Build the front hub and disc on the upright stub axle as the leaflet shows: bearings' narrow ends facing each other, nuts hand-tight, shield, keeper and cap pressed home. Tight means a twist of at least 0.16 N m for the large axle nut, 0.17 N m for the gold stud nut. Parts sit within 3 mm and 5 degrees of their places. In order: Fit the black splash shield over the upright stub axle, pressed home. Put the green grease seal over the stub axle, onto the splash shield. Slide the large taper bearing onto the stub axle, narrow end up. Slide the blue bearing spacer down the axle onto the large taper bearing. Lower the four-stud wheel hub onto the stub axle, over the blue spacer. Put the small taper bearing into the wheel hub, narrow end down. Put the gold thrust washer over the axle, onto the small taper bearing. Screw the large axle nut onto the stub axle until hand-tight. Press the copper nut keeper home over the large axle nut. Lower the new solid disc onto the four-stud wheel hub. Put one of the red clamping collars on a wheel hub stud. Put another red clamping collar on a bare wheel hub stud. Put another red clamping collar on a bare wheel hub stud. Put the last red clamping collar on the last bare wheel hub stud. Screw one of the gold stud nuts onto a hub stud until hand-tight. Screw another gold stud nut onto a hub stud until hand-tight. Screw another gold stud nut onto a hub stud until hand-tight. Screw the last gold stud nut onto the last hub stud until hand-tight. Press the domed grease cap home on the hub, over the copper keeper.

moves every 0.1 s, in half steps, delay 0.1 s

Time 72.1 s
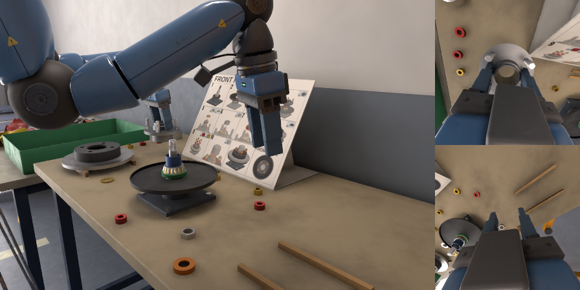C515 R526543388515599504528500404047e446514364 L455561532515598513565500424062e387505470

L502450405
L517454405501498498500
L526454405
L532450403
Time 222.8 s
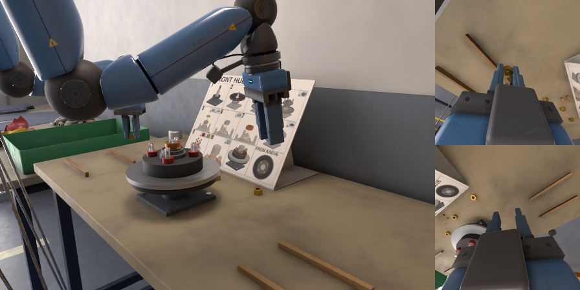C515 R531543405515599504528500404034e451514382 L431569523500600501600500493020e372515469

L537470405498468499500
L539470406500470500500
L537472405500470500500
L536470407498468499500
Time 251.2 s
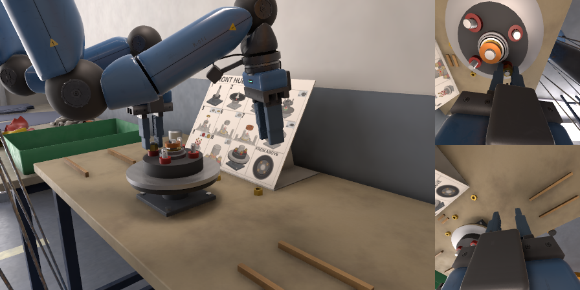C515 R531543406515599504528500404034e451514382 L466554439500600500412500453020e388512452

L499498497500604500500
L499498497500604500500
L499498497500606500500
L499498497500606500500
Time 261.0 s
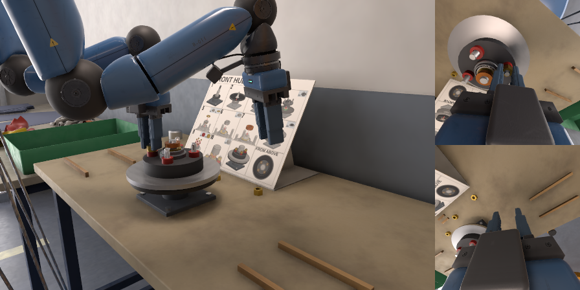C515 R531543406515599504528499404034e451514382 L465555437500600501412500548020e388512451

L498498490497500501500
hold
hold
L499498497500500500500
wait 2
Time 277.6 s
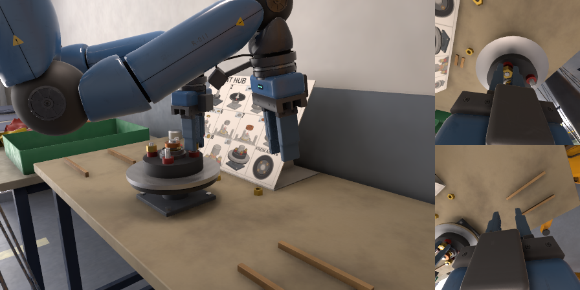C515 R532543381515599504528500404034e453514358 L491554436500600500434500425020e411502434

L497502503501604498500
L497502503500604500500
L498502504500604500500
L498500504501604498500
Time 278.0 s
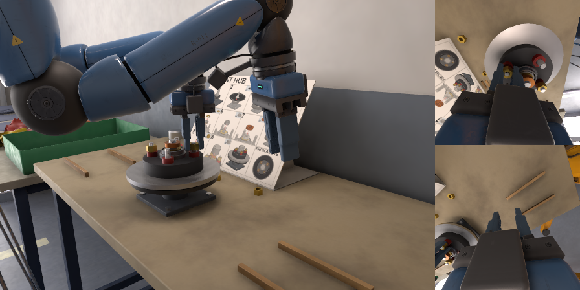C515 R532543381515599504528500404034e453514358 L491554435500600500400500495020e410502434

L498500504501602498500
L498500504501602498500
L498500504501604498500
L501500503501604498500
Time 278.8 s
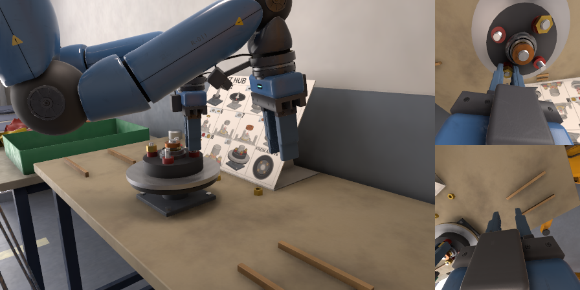C515 R532543381515599504528500404034e453514358 L490554436500600500472500596028e410502434

hold
hold
hold
hold
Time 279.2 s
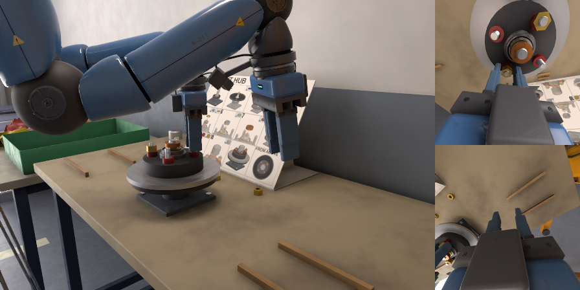C515 R532543381515599504528500404034e453514358 L490555436500600500473500596030e410502434

hold
L498500499
hold
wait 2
L498500499500456500500
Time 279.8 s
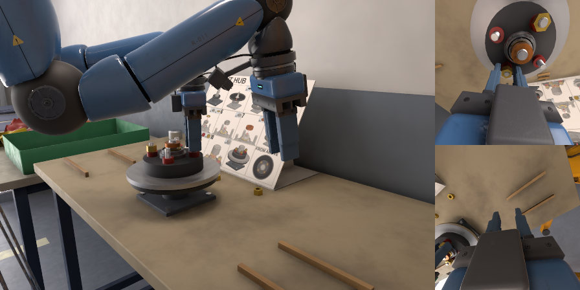C515 R532543381515599504528500404034e453514358 L490555436500600500473500596030e410502434

L500500500500410500500
L500498500500396500500
L498498499500396500500
L498500499500394500500
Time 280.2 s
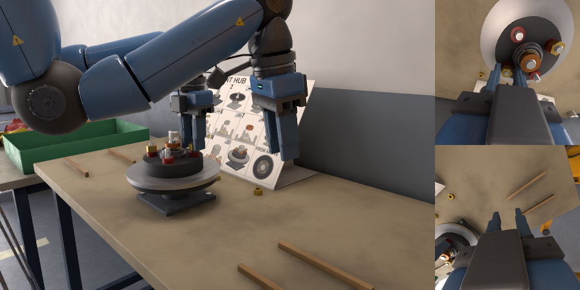C515 R532543381515599504528500404034e453514358 L490554436501600500415501553030e410502434

L500500500500394500500
L500500500500394500500
L500500500500394500500
L500500500500396500500
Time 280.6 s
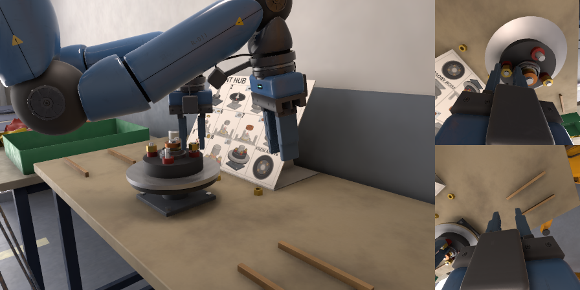C515 R532543381515599504528500404034e453514358 L490554436501600500403501475030e410502434

L500500500500396500500
L501500498498394499500
L499500497498394499500
L498500499500394500500
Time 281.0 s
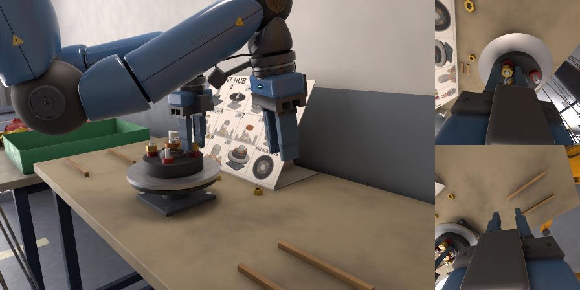C515 R532543381515599504528500404034e453514358 L490554436501600500442500419030e410502434

L500500500500394500500
L500500500500396500500
L500498500499396502500
L500498500498394499500
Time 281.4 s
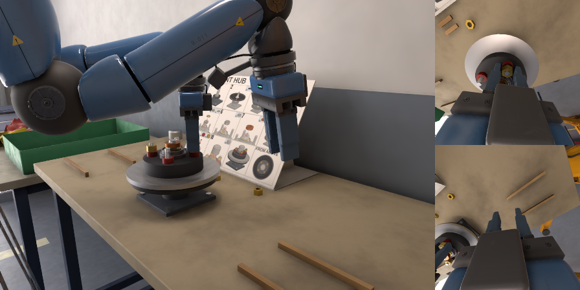C515 R532543381515599504528500404034e453514358 L490555436500600500528500404030e410502434

L499500502500394500500
L498500499500396500500
L497500497498396499500
L498500499498394499500
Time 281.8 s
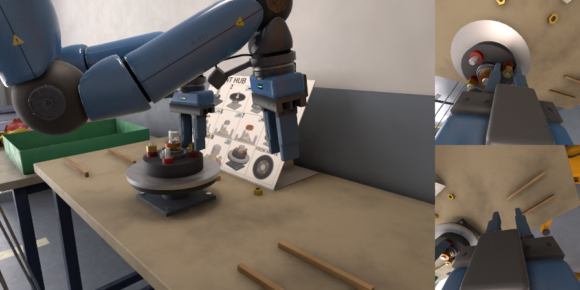C515 R532543381515599504528500404034e453514358 L490554436500600500584500445030e410502434

L500500500499394502500
L500500500499396502500
L500500500500396500500
L500500500500394500500
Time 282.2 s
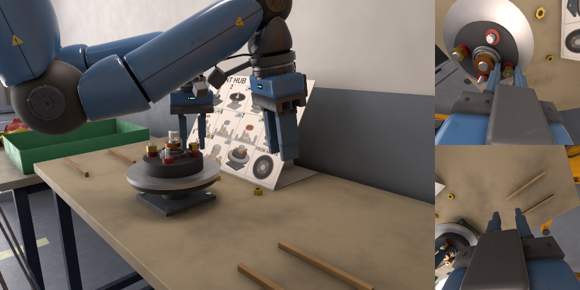C515 R532543381515599504528500404034e453514358 L490554436500600499595500532030e410502434

L501500498500402500500
L499500497500440500500
L499500497501478498470
hold
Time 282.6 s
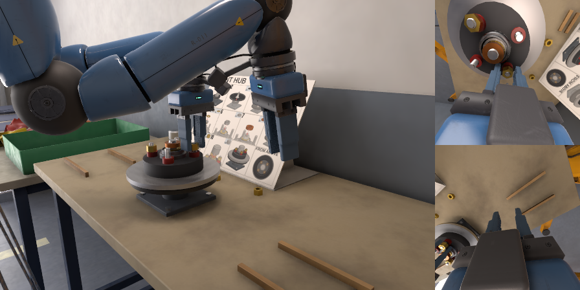C515 R532543381515599504528500404034e453514358 L490554436500600499570500572030e410502434

L500500500
hold
hold
hold
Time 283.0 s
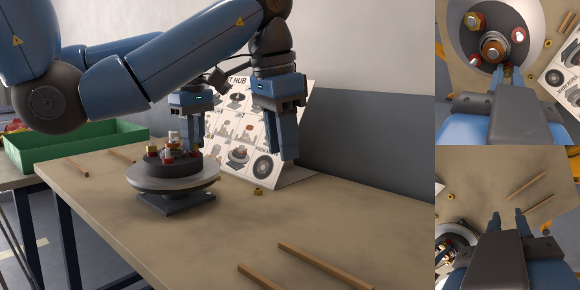C515 R533543381515599504528500404034e453514358 L490554436501600500569500572020e410502434

hold
hold
L498500499499546502500
L498500499500590500500
L498500499500606500500
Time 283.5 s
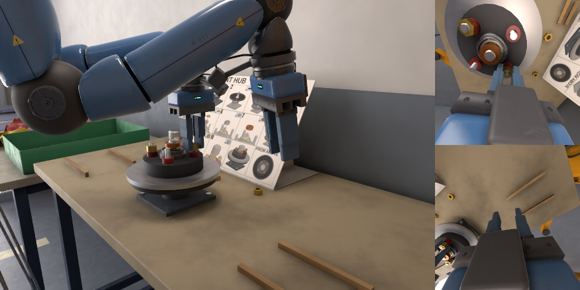C515 R532543381515599504528500404034e453514358 L490554436501600500584500554020e410502434

L498500499500606500500
L496500498500606500500
L496500498500606500500
L496500498500606500500
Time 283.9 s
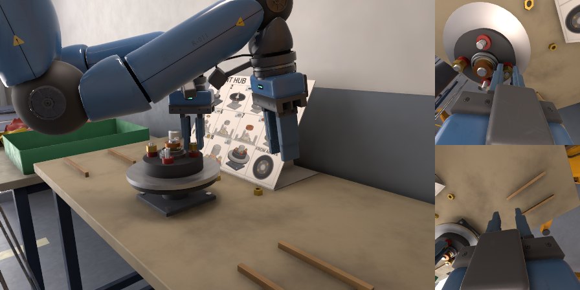C515 R533543381515599504528500404034e453514358 L491554436500600499597499477020e410502434

L496500498500606500500
L496500498502606501500
L496500500500606500500
L496500500500606500500
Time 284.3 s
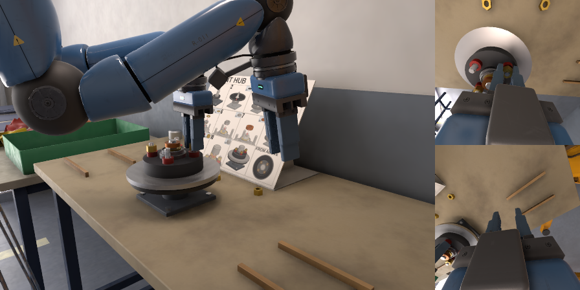C515 R533543381515599504528500404034e453514358 L491555436500600500550500414020e411502434

L496500500503606499500
L496500500500606500500
L496500500500606500500
L496498500501604498500
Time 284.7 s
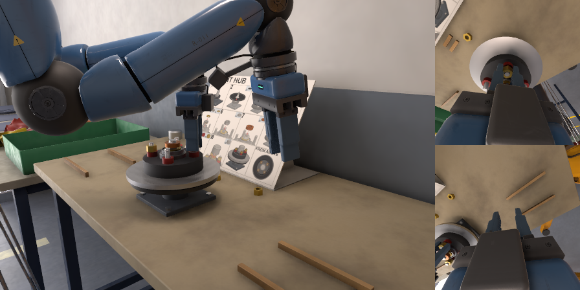C515 R533543381515599504528500404034e453514358 L491555436500600500462500407020e411502434

L495498502501604498500
L495500502500606500500
L497500503500606500500
L497498503500606500500
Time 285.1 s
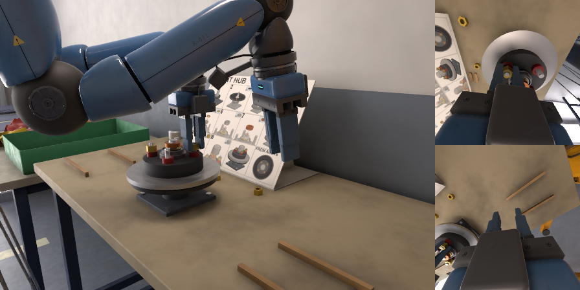C515 R533543381515599504528500404034e453514358 L491555436500600500407500463020e410502434

L497498503501606498500
L497498503501604498500
L497498501500604500500
L497498501500606500500
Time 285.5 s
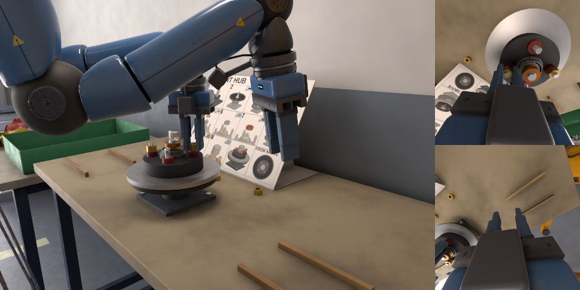C515 R533543381515599504528500404034e453514358 L490555436500600500409500541020e410502434

L497498501500606500500
L499498506501608498500
L502498516502602496511
L507498529504568495500
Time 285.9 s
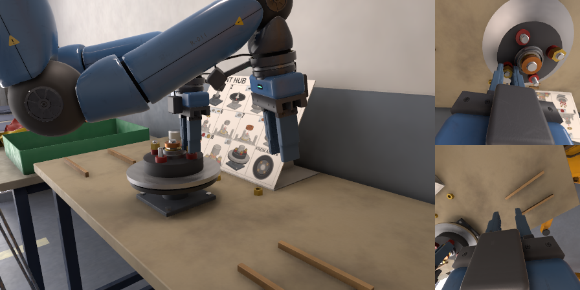C515 R532542379515599505528500404034e452514357 L488555430499600498461502592020e410502433

L513498541504530495500
hold
hold
hold
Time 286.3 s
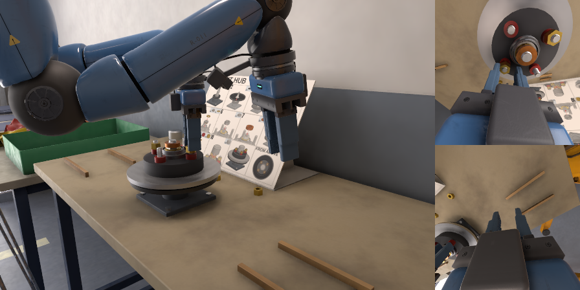C515 R533543382515599504528500404034e453514358 L491554436501600498473502596032e410502434

hold
L496496494
hold
hold
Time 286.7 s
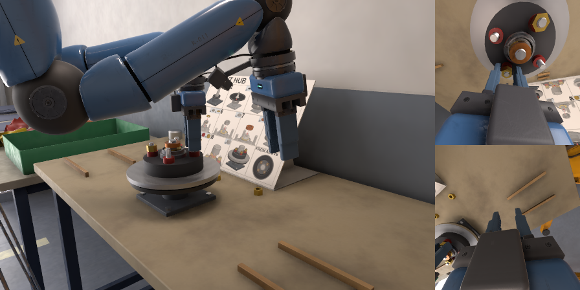C515 R532543381515599504528500404034e453514358 L490554436501600500474501596031e410502434

hold
L504502506
L505502504
L502500501
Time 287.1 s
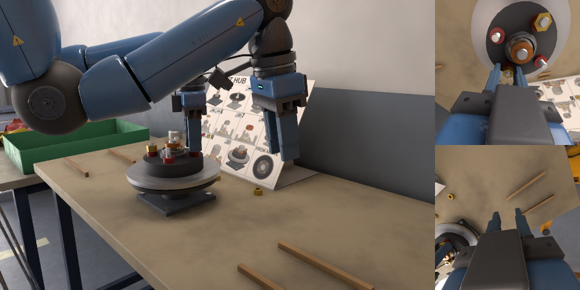C515 R533543382515599504528500404034e453514358 L491555436501600500474501596031e410502434

hold
hold
hold
L500500500500456500500
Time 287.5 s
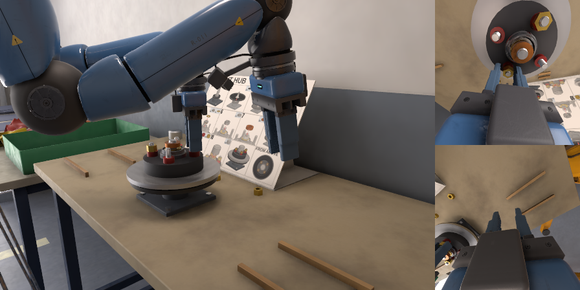C515 R532543381515599504528500404034e453514358 L491555436501600500474501596031e410502434

L501500503500410500500
L499500502500396500500
L500500500500396500500
L496500494497394501500
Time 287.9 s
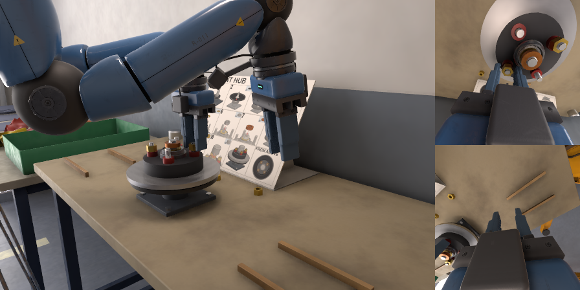C515 R533543382515599504528499404034e453514358 L491555438501600501416501554031e411502434

L494500489497394501500
L492500483497394501500
L493498490500394500500
L497498497500394500500
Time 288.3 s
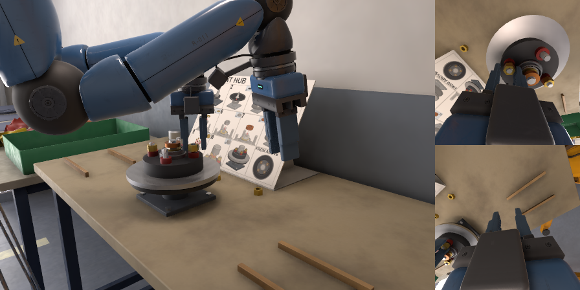C515 R532543381515599504528500404034e453514358 L491555437501600501401501487030e410502434

L497500488496392500500
L499500471494390499500
L504500456494386499500
L514500443493382497500
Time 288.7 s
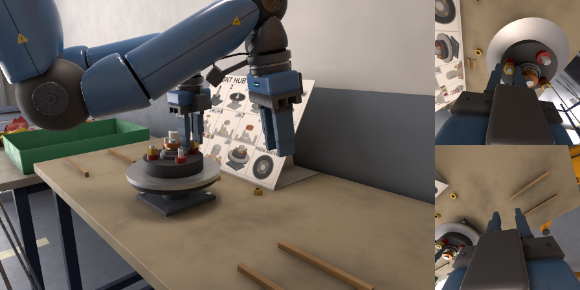C515 R531542385515599503529498404034e453514358 L488555445499600504437503422027e410502435

L511498476502514501500 B500500500
L497502497503562508492
L492502508500538504500
hold
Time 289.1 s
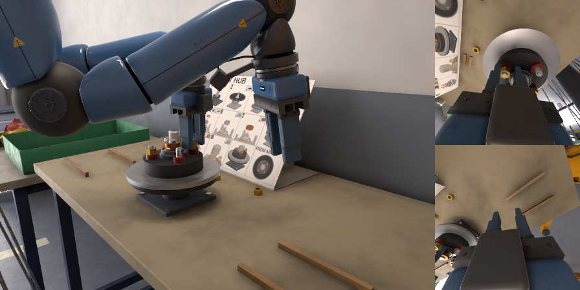C515 R534543380515599505528500404034e453514357 L490554440498600507439504421031e410502434

hold
L493500510496498500470
L499500502496498500500
L503498499496496498500
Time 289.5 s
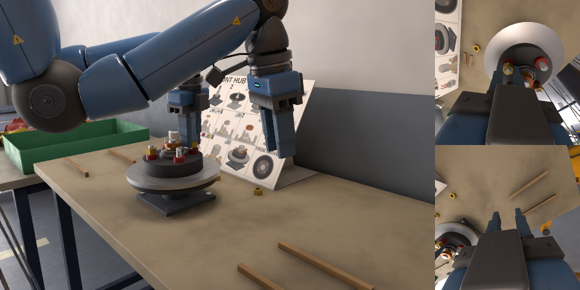C515 R532542384515599504529499404034e452514358 L488554443499600503440502420021e409502435

L502498501496496498500
L501496503495498498500
L501496503493498497500
L501496503
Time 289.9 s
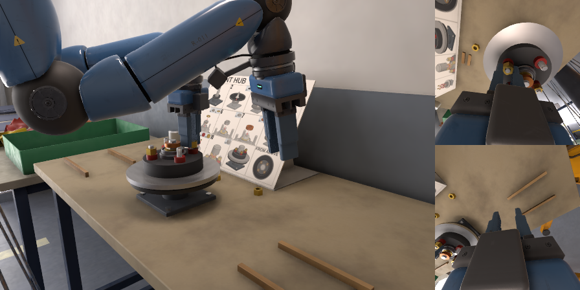C515 R532543382515599504529500404034e453514358 L488554443500600500442500418020e408503437

hold
hold
L503496499498508499500
L504496495498518499500
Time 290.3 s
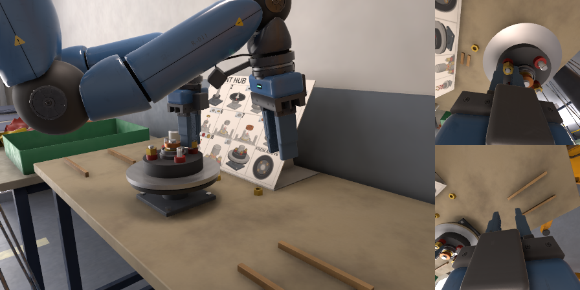C515 R532543382515599504529500404034e453514359 L488554443500600500441500420020e408503437

L506496492498526499500
L508496486498532499500
L509496480498536499500
L508496477498536499500
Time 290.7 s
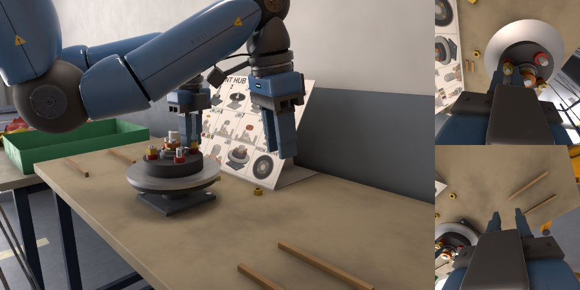C515 R532543383515599504529499404034e452514359 L489554442500600500424500435020e409502436

L508496477498536499500
L505496478497534501500
L502496481498528499500
L500496485498520499500
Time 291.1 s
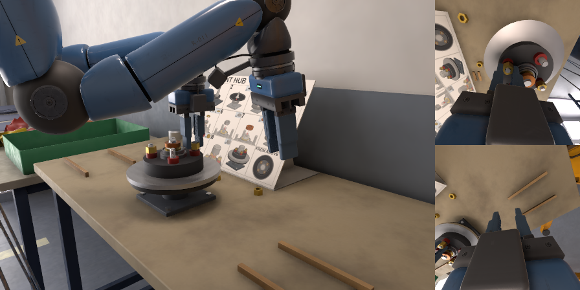C515 R532543383515599504529500404034e453514359 L490554439500600500412500453020e410502435

L500496489497512501500
hold
hold
L499498497500500500500
hold
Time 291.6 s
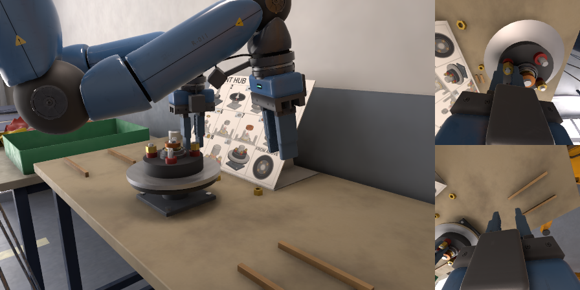C515 R532543383515599504529499404034e453514358 L490554439500600500409500459020e410502435

hold
hold
L500500500
hold
hold
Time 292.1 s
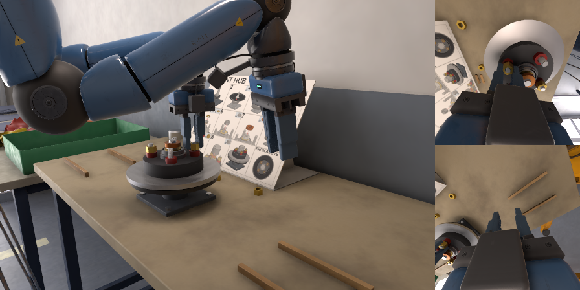C515 R532543383515599504529500404034e452514358 L490554439500600500409500459020e410502435

hold
L498500499500500500510
hold
hold
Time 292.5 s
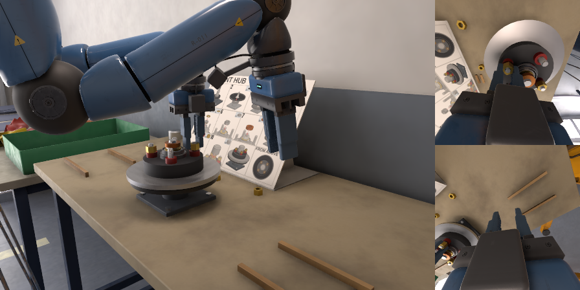C515 R532543383515599504529500404034e452514358 L490554439500600500409500459020e410502435

hold
hold
L500498500
hold
L502498496
